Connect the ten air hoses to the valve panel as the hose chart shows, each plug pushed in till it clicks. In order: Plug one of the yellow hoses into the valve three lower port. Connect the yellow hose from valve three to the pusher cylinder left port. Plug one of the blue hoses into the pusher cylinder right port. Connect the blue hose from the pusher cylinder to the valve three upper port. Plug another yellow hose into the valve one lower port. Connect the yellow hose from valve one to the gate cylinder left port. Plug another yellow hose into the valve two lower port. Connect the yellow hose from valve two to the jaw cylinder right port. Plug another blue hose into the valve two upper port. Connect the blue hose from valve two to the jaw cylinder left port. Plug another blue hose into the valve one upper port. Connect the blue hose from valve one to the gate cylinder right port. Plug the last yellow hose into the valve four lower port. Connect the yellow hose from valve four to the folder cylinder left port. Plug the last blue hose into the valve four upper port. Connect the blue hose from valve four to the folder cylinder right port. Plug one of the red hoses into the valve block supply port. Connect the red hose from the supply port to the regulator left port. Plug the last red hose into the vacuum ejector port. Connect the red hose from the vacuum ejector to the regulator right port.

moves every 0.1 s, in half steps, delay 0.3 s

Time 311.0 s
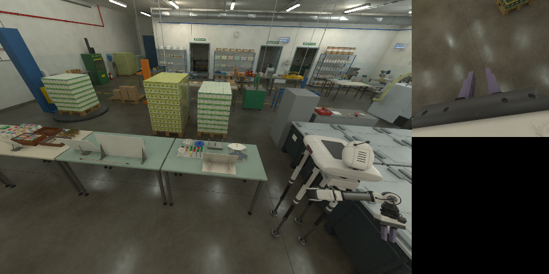C533 R760717332482577438404500528024e708726411

B554497433
B557496430
B560496427
B562496424
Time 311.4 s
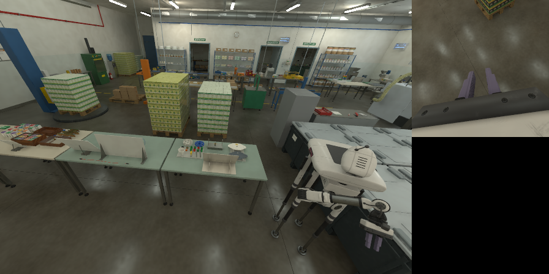C533 R723717323471577443411500545024e687726410

B563495422
B565495421
B566495419
B566495418
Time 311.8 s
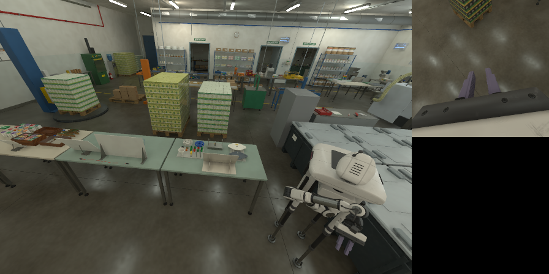C533 R671717322458577452425500566024e661726415

B566495418
B566495419
B566495420
B565495421
